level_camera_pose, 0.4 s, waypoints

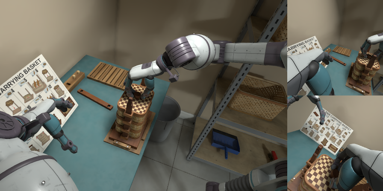R 61 567 589, 0 100 1, -97 0 22, 24, tips 20 35 153, 34 81 155, 8 79 154. L -153 539 381, 55 81 21, 36 0 -93, 119, tips 21 26 145, 30 -142 146, 5 -143 148. Base. Camera 795, 10 69 71, 99 -15 0
R515642397500600501403500522024t500500500i500500500m500500500 L462635345555581521536500407119t500500500i500500500m500500500 B500500500

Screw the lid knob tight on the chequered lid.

R515642398500600500410500456026t500499500i500502500m500501500 Lt501500500m500501500
